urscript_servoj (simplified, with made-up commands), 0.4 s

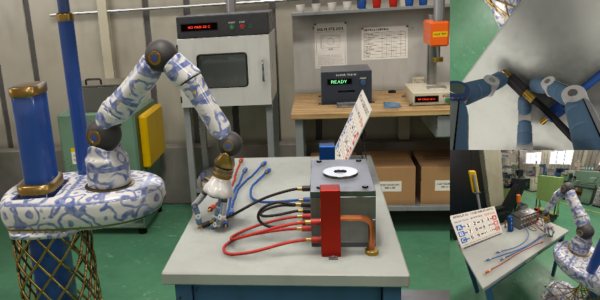R joints 23 38 4 113 -14 46 -14, 389 -147 857, -29 -4 -96, 95 11 -29, 26, tips 0 -33 146, 13 7 146, -13 7 146. Torso joints 557. Base. Camera 523 -1819 1525, -4 97 -26, 100 3 -6
servoj([0.3934, 0.6602, 0.0758, 1.9709, -0.2457, 0.7984, -0.2422])
rq_move(208)
set_thumb([0.000, -0.033, 0.146])
set_index([0.013, 0.007, 0.146])
set_middle([-0.013, 0.007, 0.146])
set_torso([0.557])
set_base([0.000, 0.000, 0.0000])

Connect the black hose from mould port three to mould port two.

servoj([0.3660, 0.7078, 0.0650, 1.9030, -0.2534, 0.8890, -0.2264])
rq_move(243)
set_thumb([0.000, -0.024, 0.145])
set_index([0.009, 0.005, 0.142])
set_middle([-0.009, 0.005, 0.143])
